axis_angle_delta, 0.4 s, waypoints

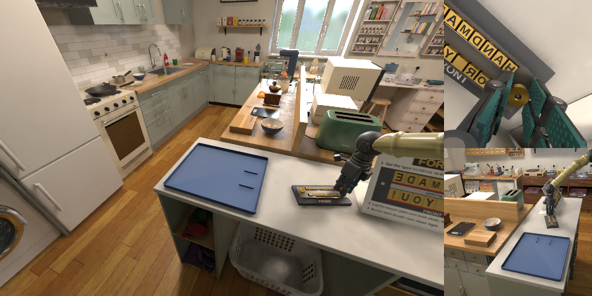R 631 -524 936, 1 0 -100, 40 -92 0, 23. Base. Camera 138 -2 1507, 81 0 -59, -1 -100 0

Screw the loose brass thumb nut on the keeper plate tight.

position: 0.0 0.0 0.0; rotation: 0.00 0.00 -1.00 43.9; gripper: 2.0
base: 0.0 0.0 0.0
